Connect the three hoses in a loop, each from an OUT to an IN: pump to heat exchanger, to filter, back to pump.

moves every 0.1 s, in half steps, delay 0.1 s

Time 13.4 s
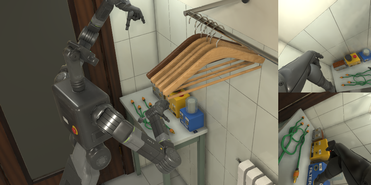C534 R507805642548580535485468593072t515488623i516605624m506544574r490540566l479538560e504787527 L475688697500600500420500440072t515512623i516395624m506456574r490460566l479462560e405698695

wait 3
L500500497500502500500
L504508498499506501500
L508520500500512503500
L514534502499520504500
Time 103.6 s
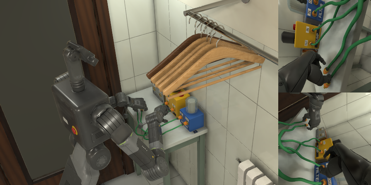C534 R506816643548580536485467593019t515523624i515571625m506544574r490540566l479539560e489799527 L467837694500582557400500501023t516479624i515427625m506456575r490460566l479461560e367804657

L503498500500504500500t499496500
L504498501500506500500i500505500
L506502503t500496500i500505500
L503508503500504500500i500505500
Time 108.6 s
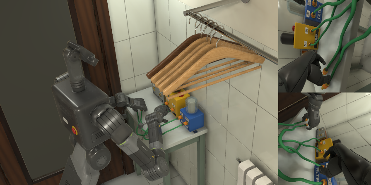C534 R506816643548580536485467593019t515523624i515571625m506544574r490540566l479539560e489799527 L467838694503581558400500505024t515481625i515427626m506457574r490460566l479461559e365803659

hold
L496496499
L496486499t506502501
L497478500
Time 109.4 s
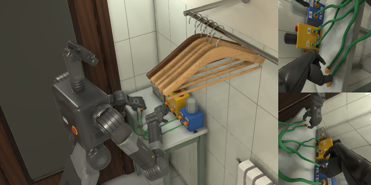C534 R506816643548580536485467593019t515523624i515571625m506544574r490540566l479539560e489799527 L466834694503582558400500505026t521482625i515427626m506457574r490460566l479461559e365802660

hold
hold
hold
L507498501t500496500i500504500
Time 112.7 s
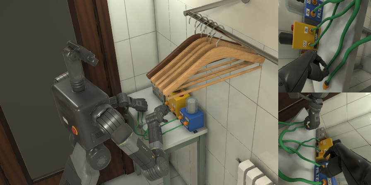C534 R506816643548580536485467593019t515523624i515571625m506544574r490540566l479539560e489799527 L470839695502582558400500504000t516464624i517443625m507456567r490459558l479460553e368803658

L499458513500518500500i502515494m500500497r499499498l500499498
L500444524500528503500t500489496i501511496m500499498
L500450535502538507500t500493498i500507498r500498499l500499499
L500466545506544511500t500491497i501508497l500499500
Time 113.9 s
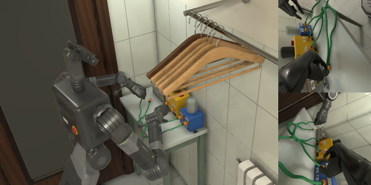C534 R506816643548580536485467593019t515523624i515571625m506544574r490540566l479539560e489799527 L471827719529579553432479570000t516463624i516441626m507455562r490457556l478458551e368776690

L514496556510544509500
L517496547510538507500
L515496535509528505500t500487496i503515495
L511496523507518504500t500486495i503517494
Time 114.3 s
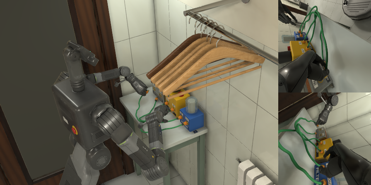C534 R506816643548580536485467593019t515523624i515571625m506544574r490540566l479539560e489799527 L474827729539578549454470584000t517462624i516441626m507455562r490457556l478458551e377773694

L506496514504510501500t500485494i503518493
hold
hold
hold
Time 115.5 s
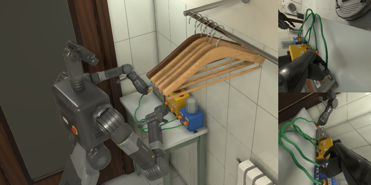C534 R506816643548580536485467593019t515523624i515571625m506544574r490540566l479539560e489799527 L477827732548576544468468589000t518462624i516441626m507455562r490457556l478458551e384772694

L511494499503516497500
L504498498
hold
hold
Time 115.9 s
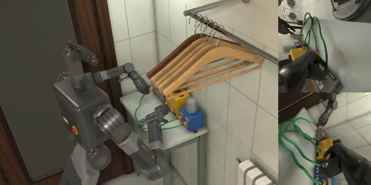C534 R506816643548580536485467593019t515523624i515571625m506544574r490540566l479539560e489799527 L479827732553575541476467591000t518462624i516441626m507455562r490457556l478458551e388772694

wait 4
L501496501501502499500
L504494504501504496500
L510494507501504496500
L512496505
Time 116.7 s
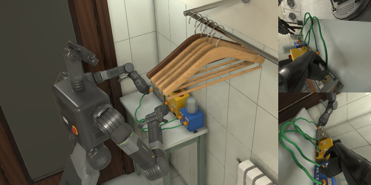C534 R506816643548580536485467593019t515523624i515571625m506544574r490540566l479539560e489799527 L480827732554574541476467591000t518462624i516441626m507455562r490457556l478458551e388772694

L509496502
hold
hold
hold
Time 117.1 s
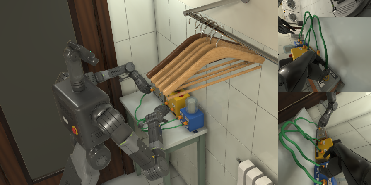C534 R506816643548580536485467593019t515523624i515571625m506544574r490540566l479539560e489799527 L482826733555573540477468592000t518462624i516441626m507455562r490457556l478458551e390771693

hold
L497498503503504494500t499484495i503519493
L493498507504506490500t499484494
L493500510505506483500
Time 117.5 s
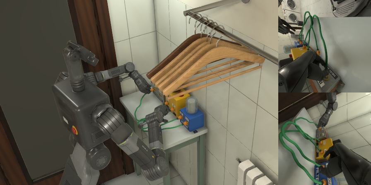C534 R506816643548580536485467593019t515523624i515571625m506544574r490540566l479539560e489799527 L482826733556573540477467592000t518462624i517441626m507455562r490457556l478458551e390772693

L498500511505506480500i502520492
L502498513503504484500
L509494514502502491500
hold
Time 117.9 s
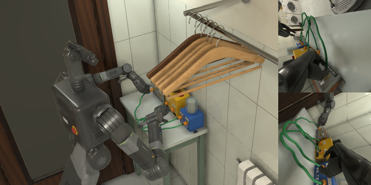C534 R506816643548580536485467593019t515523624i515571625m506544574r490540566l479539560e489799527 L481827735565565539477468592000t518461624i517440626m507455562r490457556l478458551e388774692

hold
L509494505
hold
hold
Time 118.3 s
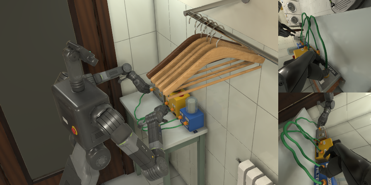C534 R506816643548580536485467593019t515523624i515571625m506544574r490540566l479539560e489799527 L481826736565565539478468592000t518461624i517440626m507455562r490457556l478458551e389773692

L513492506
L519492509
L525490511
L526490513
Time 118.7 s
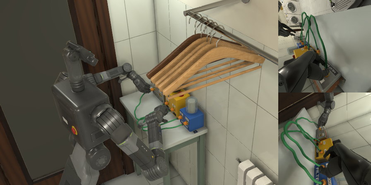C534 R506816643548580536485467593019t515523624i515571625m506544574r490540566l479539560e489799527 L482826736565565539478468592000t518460624i517440626m507455562r490457556l478458551e390773692

L531488517
L531488520
L529488518
L528488517
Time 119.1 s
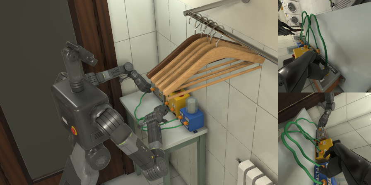C534 R505815643548580536484467593019t515523624i515571625m506544574r490540566l479539560e489799527 L483826737565566538478468592000t521457622i517436627m507455562r490457556l478458551e394772692

hold
hold
L512494505
L501498499
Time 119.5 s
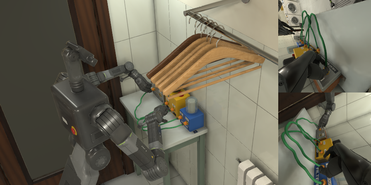C534 R505815643548580536485467593019t515523624i515571625m506544574r490540566l479539560e489799527 L484826738565566538479468592000t521456622i517435627m507455562r490457556l478458551e396771692

L494500495
L491502492
L493500493
hold
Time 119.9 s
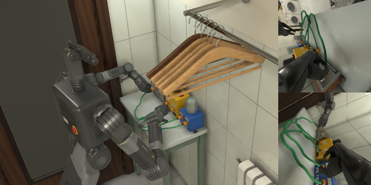C534 R506816643548580536485467593019t515523624i515571625m506544574r490540566l479539560e489799527 L484826737566564539477467592000t519458623i516438627m507455562r490457556l478458551e392773692

hold
L497500497t499488495i503521492
L499500499t498493497i502516494m500500502r500501502l501501501
L497498500t497504500i499505498m500501507r500502506l501501502
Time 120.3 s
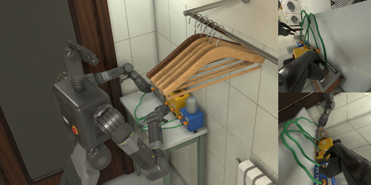C534 R506816643548580536485467593019t515523624i515571625m506544574r490540566l479539560e489799527 L484826737566564539477467592000t518459623i517438627m507455562r490457556l478458551e391773692

L496494499t497511501i499498499m499501511l501502507
L491482495t498512501i499497499r500501507
L487470488r500501505
L483454477497498500500t499504500i499499499m500500502r500501503l500501502
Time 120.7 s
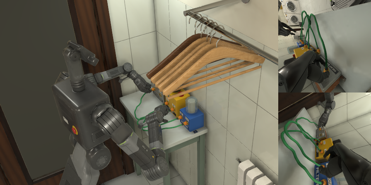C534 R506816643548580536485467593019t515523624i515571625m506544574r490540566l479539560e489799527 L482825737566564540477467592009t515470624i515435626m506456573r490459564l479460558e390773692

L484446464492496500500t500500501
L506454449475486501500i499500500r500500501l500500501
L526474435459476504500t500499500i500501500
L544490430449470503500
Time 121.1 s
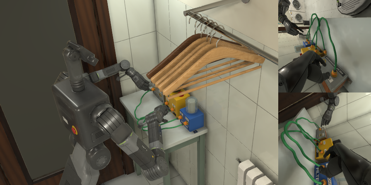C534 R506816643548580536485467593019t515523624i515571625m506544574r490540566l479539560e489799527 L481817729563569536471477593011t515471625i515435625m506456574r490460566l479461559e383773694

L549496431446470503500e526514489
L549500434446468503500
L546500434446468503500
L543504437450470501500
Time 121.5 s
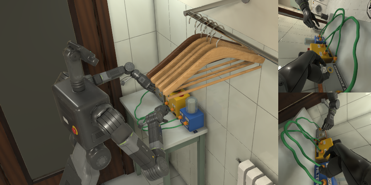C534 R506816643548580536485467593019t515523624i515571625m506544574r490540566l479539560e489799527 L490817716555581522452509587010t515471624i515435625m506456574r490460566l479461559e388775691

L539510441456474501500
L533520451466480502500
L525528460477486501500
L517526472486492501500
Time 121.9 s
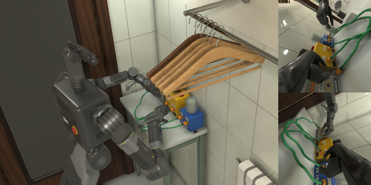C534 R506816643548580536485467593019t515523624i515571625m506544574r490540566l479539560e490799527 L497820705551586508439530573010t515471624i515435625m506456574r490460566l479461559e392780687

L510518480492494500500
L505508491
L501502496499500499500
hold
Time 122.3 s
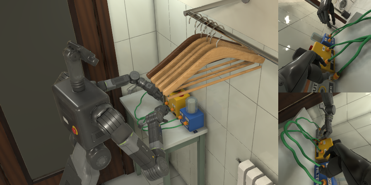C534 R506816643548580536485467593019t515523624i515571625m506544574r490540566l479539560e490799527 L500824702551586505436534569010t515471624i515435625m506456574r490460566l479461559e394783685

L499496499
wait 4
L497496497
hold
hold
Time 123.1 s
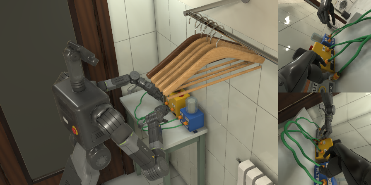C534 R506816643548580536485467593019t515523624i515571625m506544574r490540566l479539560e490799527 L499824702551586504437534569010t515471624i515435625m506456574r490460566l479461559e394783684

L500498497
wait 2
L498510496504496496500
L497526495507492493500
L497546492511488491500
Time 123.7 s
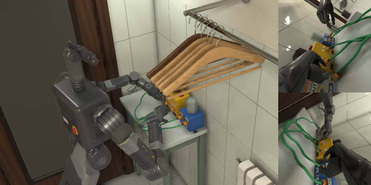C534 R506816643548580536485467593019t515523624i515571625m506544574r490540566l479539560e490799527 L499825702552585506436534569010t515471624i515435625m506456574r490460566l479461559e393783684

L498554493512488489500
L497552495508492491500
L497542497
L499526499501500499500
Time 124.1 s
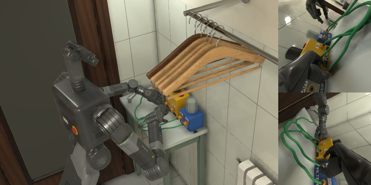C534 R506816643548580536485467593019t515523624i515571625m506544574r490540566l479539560e490799527 L499835701557581514434535566010t515471624i515435625m506456574r490460566l479461559e390789679

L501516499
hold
hold
L499500499
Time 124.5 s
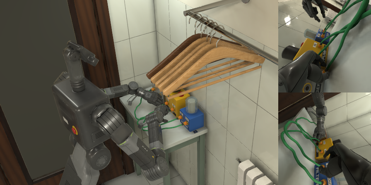C534 R506816643548580536485467593019t515523624i515571625m506544574r490540566l479539560e490799527 L499838701557581515434534567009t514470624i515435625m506456574r490460566l479461559e392791677

Lt501501501
hold
L500500497503500503500t501497501i500503501
L500500497507500507500t501496500
L503500497512500511500t501495500i500505500e498484517
L503500497514500515500t501495500i501507500
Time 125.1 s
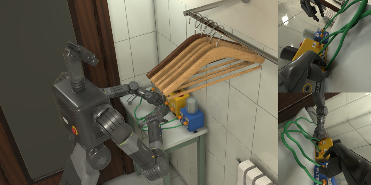C534 R506816643548580536485467593019t515523624i515571625m506544574r490540566l479539560e490799527 L499838701555582517433530568005t514467624i515438626m506456574r490460566l479461559e391790678

L503500497512500514500t501495500i501507500
L500498497507500507500t501499499i501503499
Lt501493498i501508497m500500499r500500499l500500499
Lt502487495i502513494m500500497r500500497l500500497
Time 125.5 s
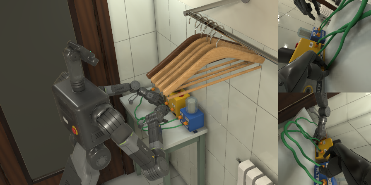C534 R506816643548580536485467593019t515523624i515571625m506544574r490540566l479539560e489799527 L499838701549584523431521569001t515465625i516441626m506456574r490460566l479461559e391787681

Lt502488496i502511496l501500497
Lt501492498i501508498m500500497r500500497
Lm500500497r500500497l501499498
Lm500500497l500500498
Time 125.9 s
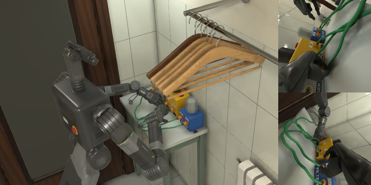C534 R506816643548580536485467593019t515523624i515571625m506544574r490540566l479539560e489799527 L499838701549584523431521569000t515464624i516442626m506456571r490460563l479461556e391787681

Lm500500497r500500497l500500498
Lt501491497i501509497m500500497r500500497l500500498
hold
Lm500500497r500499498l500499498
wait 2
L491492495504500501500m500499499r499499499l500499499
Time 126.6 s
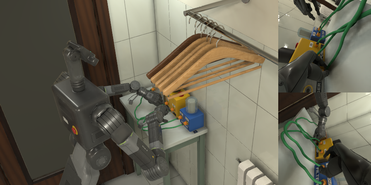C534 R506816643548580536485467593019t515523624i515571625m506544574r490540566l479539560e489799527 L499838701549584523431521569000t515465624i516443626m506456565r490459558l479459552e391787681

L481484488509500502500
L464472481514500502500
L455462478518502500500
L452456494520512505500
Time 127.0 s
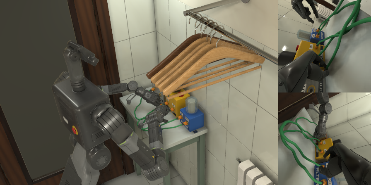C534 R506816643548580536485467593019t515523624i515571625m506544574r490540566l479539560e489799527 L495835699548583529431515571001t515465624i516443626m506455564r490459557l478458552e386787682

L457456515520524507500
L465466539519532512500t501490497r500499500
L474480550516534512500t501489497i502511497m500500499r500499499
L481486551515530511500t500490497i501509497
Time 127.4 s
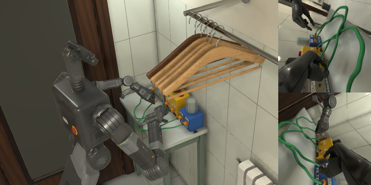C534 R506816643548580536485467593019t515523624i515571625m506544574r490540566l479539560e489799527 L487828703548581532443502582001t516464624i516442626m506455564r490458557l478458552e378781687

L485490540513524509500t500491498i501509497
L489492525510518507500
L492494515506512505500m500500501
L496496507503506503500
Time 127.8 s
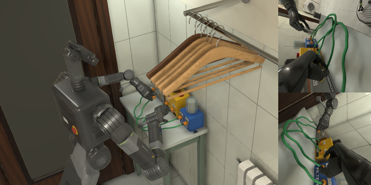C534 R506816643548580536485467593019t515523624i515571625m506544574r490540566l479539560e489799527 L484827711549582531456492589001t516464625i516441626m506455564r490458557l478458551e382777691

Lt500490497i502511496
Lt500488496i502513495m500500499r500499500
Lt500487496i503515495
Lt500485495i503516494r500499499
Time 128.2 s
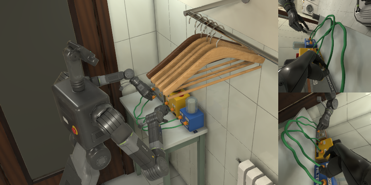C534 R506816643548580536485467593019t515523624i515571625m506544574r490540566l479539560e489799527 L484827712549582531457491590000t516463625i516441626m506455564r490457557l478458551e383777691

Lt500484494i503518493m500500499
Lt500483494
hold
hold
L510496504500516500500
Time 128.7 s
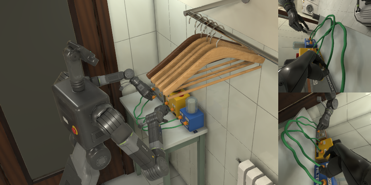C534 R506816643548580536485467593019t515523624i515571625m506544574r490540566l479539560e489799527 L484827711549582531457491590000t516463624i516441626m507455563r490457556l478458551e383777691

L520496510501530499500
L526494513501532499500t500486495i503516494
L523496510500522500500t500491497i502512496l500500499
L519496506500512500500t500492497i502511497
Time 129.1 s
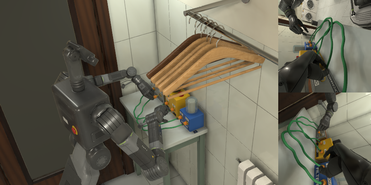C534 R506816643548580536485467593019t515523624i515571625m506544574r490540566l479539560e489799527 L487827713553581524471491595000t516463625i516441626m507455563r490457556l478458551e390775691

L514496505t500490497i502513496
Lt500488496i502514495
Lt500486495i503516494
Lt499488496i502514495
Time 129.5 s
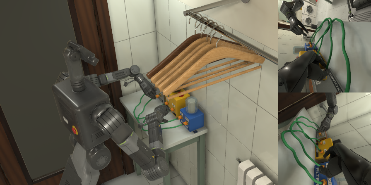C534 R506816643548580536485467593019t515523624i515571625m506544574r490540566l479539560e489799527 L490827714554581521476492597000t517463625i516441626m507455563r490457556l478458550e396774691

Lt500486496i503515495
Lt500485495i503517494
Lt500483494i503519493
hold
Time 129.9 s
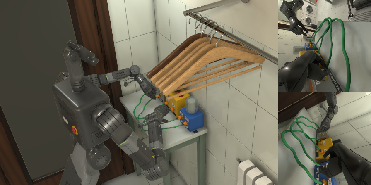C534 R506816643548580536485467593019t515523624i515571625m506544574r490540566l479539560e489799527 L490827714554581521476492597000t517462625i516441626m507455563r490457556l478458550e396774691

Lt499488496i502514495
Lt500492498i502510497
L500496500503500497500i502511497l501500501
L503496503502500491500m500500501r500500501
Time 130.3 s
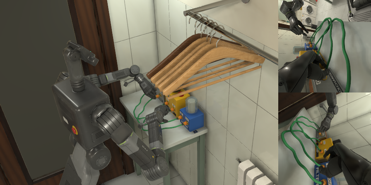C534 R506816643548580536485467593019t515523624i515571625m506544574r490540566l479539560e489799527 L490827714554581521476492597000t516463625i516441626m507455563r490457556l478458550e396774691

L503496505505502483500t499491497
L506496508506502476500t499489496i502514495
L509496508508502473500t499488496i502516495r500500499
L512498508507502471500t499486495i502518494m500500499
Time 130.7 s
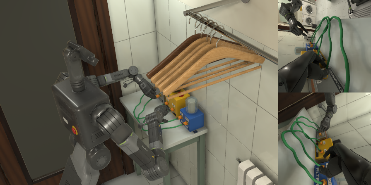C534 R506816643548580536485467593019t515523624i515571625m506544574r490540566l479539560e489799527 L491826715562576522476491597000t517462625i516440627m507455564r490457557l478458551e394776690

L513498509507502477500t499484494i503519493
L518494510t500483493i504521492
L522492512t499483493i504522491
L525492514501498496500
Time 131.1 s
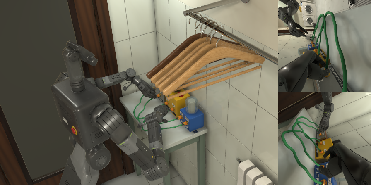C534 R505816643548580536485467593019t515523624i515571625m506544574r490540566l479539560e489799527 L492826716572566524476491597000t519461624i516440627m507455563r490457556l478459551e391779688

L525492517
L525490520
L522492517
hold
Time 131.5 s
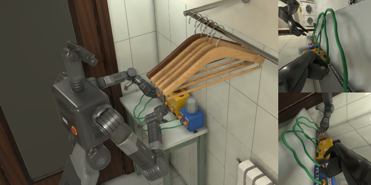C534 R505815643548580536485467593019t515523624i515571625m506544574r490540566l479539560e489799527 L493826717572565523477491597000t520458623i516438627m507455563r490457556l478459551e394778688

hold
hold
L513494506
L503498500
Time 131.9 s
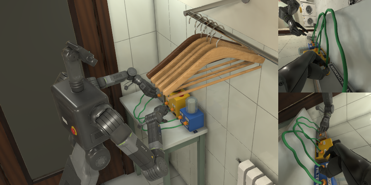C534 R505815643548580536485467593019t515523624i515571625m506544574r490540566l479539560e489799527 L493826717572566523477491597000t521458623i516437627m507455563r490457556l478459551e395778688

L495500493
L492500490
L494500492
Lt497487495i503520493
